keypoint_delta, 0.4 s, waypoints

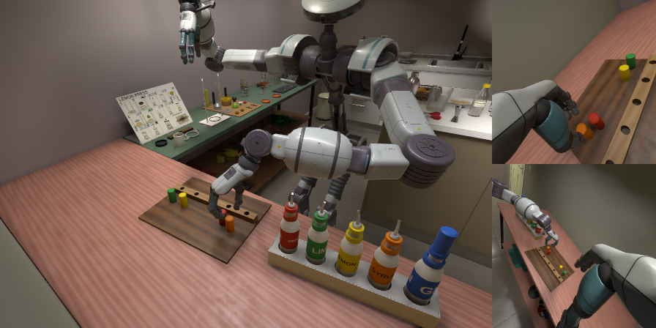R -228 161 1161, 0 100 0, -11 0 -99, 119, tips 21 -14 152, 30 130 154, 6 130 155. L -82 568 649, 1 100 0, 88 -1 48, 39, tips 22 -28 153, 34 -87 155, 9 -88 154. Base. Camera 677, -2 52 85, 100 4 0

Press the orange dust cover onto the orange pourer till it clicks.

R500500500t500500500i500500500 L501510500496500497504500501t500500500i500499500m500499500 B500500500
